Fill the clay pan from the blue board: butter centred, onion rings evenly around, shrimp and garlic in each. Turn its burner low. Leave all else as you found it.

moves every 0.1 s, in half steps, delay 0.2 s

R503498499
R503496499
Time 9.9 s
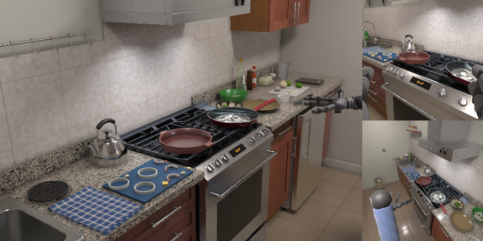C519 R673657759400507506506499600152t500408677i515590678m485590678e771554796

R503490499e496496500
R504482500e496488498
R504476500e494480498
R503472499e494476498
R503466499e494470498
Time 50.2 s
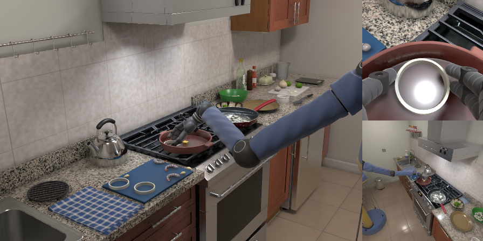C519 R488698745428570506499491600084t500446676i515547678m485557678e570662616

R503496499i500511500m500503500
Rm500499500
Rm500498500
R502492496
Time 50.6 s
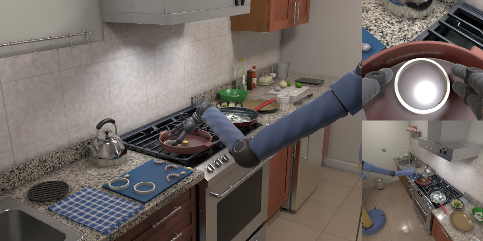C519 R488698745428570506499491600098t500439677i515558678m485562678e570662616

R502474496
R503452499500502500500
R503426499500504500500
R503410497500508500500
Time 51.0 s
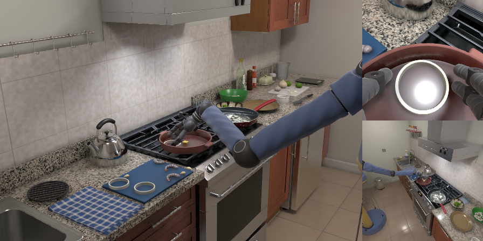C519 R488695745428570506499491600099t500439676i515559678m485561678e570662616

R503394499501510503500
R503388499501512503500
R499386493501512503500
R493392480501514503500
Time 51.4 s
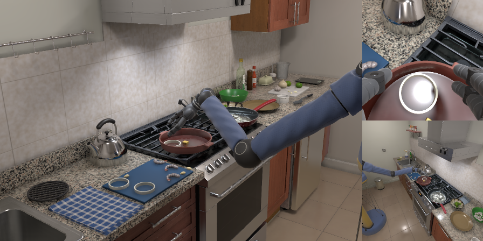C519 R488676745429569511506490599099t500438676i515559678m485561678e572662617

R477412456500514504500
R461434430500516504500
R449464412501514503500
R446484405501512503500e497514449
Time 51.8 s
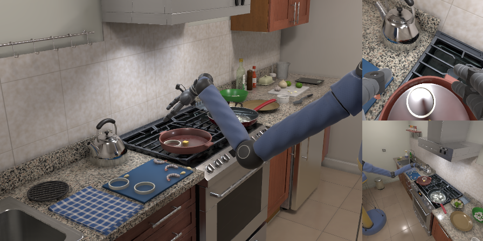C519 R484656738429568519516490598099t500438676i515559678m485561678e574665619

R446494405501512503500e495510444
R444494404501512503500
R444496404501512503500
R445496402501512503500
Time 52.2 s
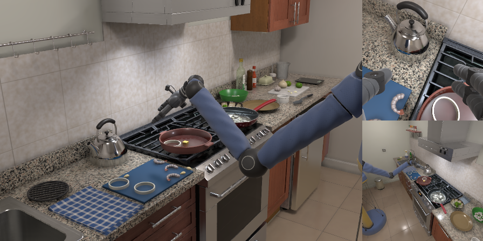C519 R472654719431567527527489596099t500438676i515559678m485561678e576670610

R447496403501512503500
R447496403501512503500
R445496402499512502500
R443496401499512502500
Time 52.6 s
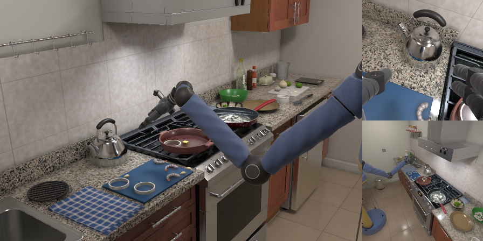C519 R460654699432565534535489593099t500438676i515559678m485561678e577673600

R444494404502512501500
R445494402502512501500
R445494402501512503500
R447498403501512503500
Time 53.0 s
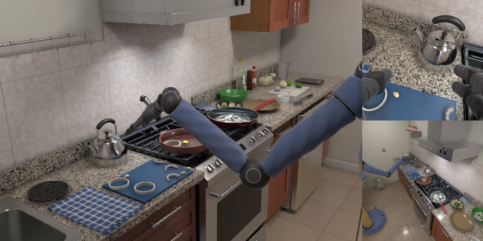C519 R447654678435565540544489589099t500438676i515559678m485561678e574671590

R447506403501512503500e483476446
R448520410501514503500e488480450
R461552430501516503500e500496457
R474580448501516503500
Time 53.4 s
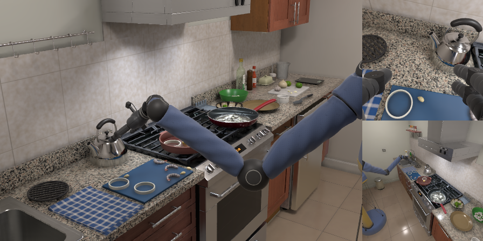C519 R435655659438563546552489584099t500438676i515559678m485561678e570666577

R489600474501514503500
R498604488501512503500
R505602498501512503500
R503592497501510503500
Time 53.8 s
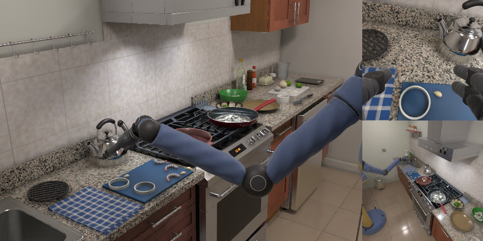C519 R430673650443562554562490578099t500438676i515559678m485561678e572667568

R503582497501508503500
R503562497501506503500e510512508
R503534497502504501500
hold
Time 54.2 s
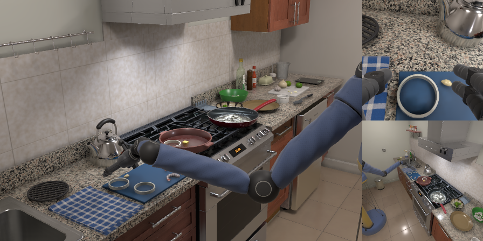C519 R430693650446561558568490573099t500438676i515559678m485561678e577672566

hold
hold
R503516499
R503534499
R503540499
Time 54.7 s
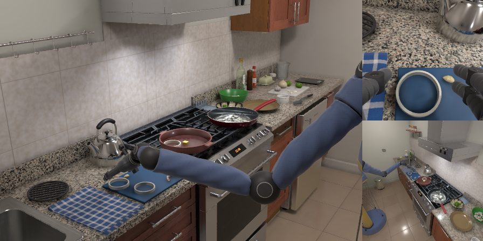C519 R430696650447561559568490572099t500438676i515559678m485561678e578673566

R503532499
R503526499
R503516499
R503506499
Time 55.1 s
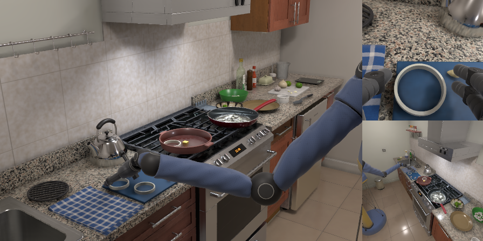C519 R430704650447561559569490572099t500438676i515559678m485561678e580675567

hold
R503496497
hold
hold
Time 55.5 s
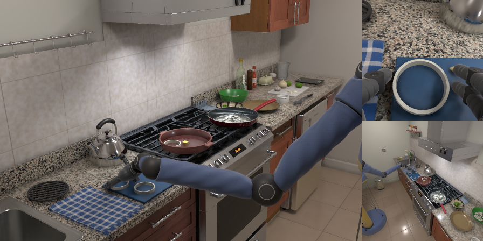C519 R430707650447561559568490572099t500438676i515559678m485561678e580676567

hold
R503496499
R503498499
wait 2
Rt500506500i500495500m500494500
hold
Rt500505500i500495500
Ri500495500m500494500
Ri500495500m500494500
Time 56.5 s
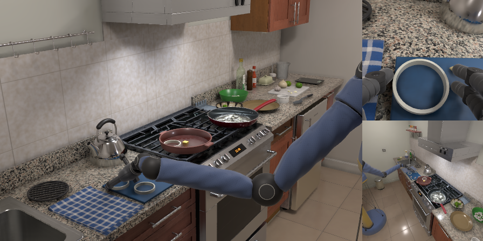C519 R430707650447561559568489572093t500442676i515556678m485559678e581676567

Rt500496500
Rm500494500
hold
Rt500503500i500499500m500498501
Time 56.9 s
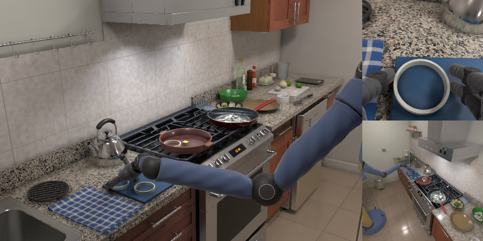C519 R430707650447561559568489572088t500443676i515551678m485556677e580676567

Rt500506500i500497500m500497501
Rt500506500
Rt500505500i500497500m500496500
Rt500504500i500497500m500495500
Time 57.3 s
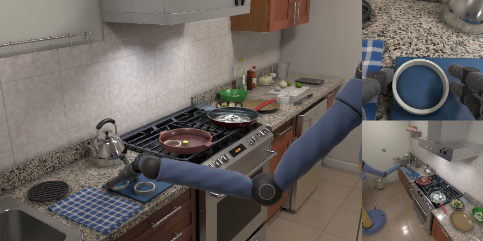C519 R430707650447561559568489572087t500443677i515550678m485555678e580676567

hold
Ri500498500m500494500
Rt500504500i500498500
hold
R501496498
R501492498i500499500m500493500
R504482502
R509464506
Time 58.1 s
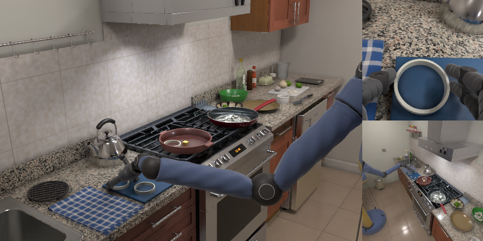C519 R430707650447561559568489572082t500446677i515545678m485555678e580675567

R518448520499502502500
R532444543500508500500
R546448566500512500500
R553452578500514500500e495502539
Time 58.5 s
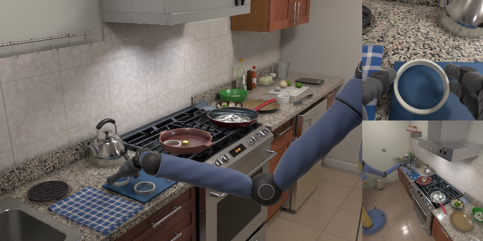C519 R431701652447561559569490572081t500446677i515545678m485554678e580675567

R558456582500514500500
R559456584500514500500
R559460582500514500500
R561464585501514498500
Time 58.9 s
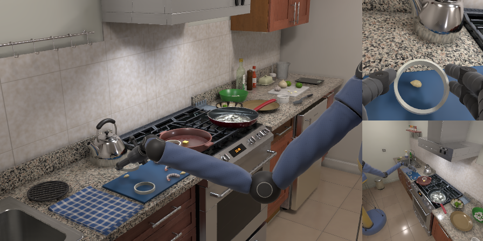C519 R442692668452561563575491565081t500446677i515545678m485554678e580676573

R560472587501514498500
R561478589503514499500
R563486588502514501500e505504552
R563492588500514500500e507506552
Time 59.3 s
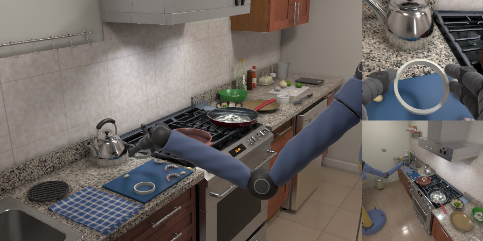C519 R454685687459561567581490558081t500446677i515545678m485554678e580677580

R563494590500514500500e504502554
R561496589501514498500
R563496588501514498500
R563496588500514500500
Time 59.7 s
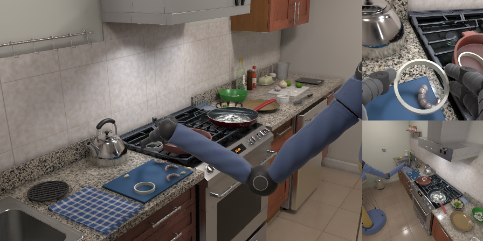C519 R467684706465561571586490550081t500446677i515545678m485554678e581678590

R565494589502514501500
R565494591502514501500e509500558
R563496590500512500500e508498559
R563496590500512500500e506494559
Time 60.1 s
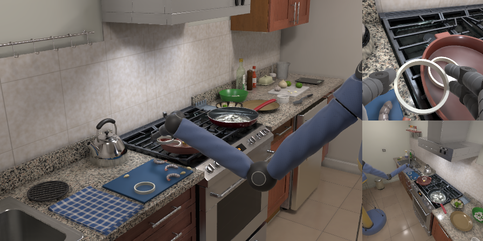C519 R480684726473561574591490541081t500446677i515545678m485554678e583679600

R562496588500514500500e505492556
R562496588500514500500
R561500585500514500500
R558506580500512500500
